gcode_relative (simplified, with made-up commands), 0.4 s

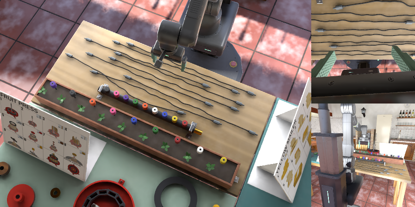R 458 -46 256, 0 0 -100, 0 -100 0, 110. Base. Camera 1107 190 1519, -34 -16 -92, -36 93 -3

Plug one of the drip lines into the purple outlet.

G91 G1 X-0.3 Y-0.1 Z-42.2
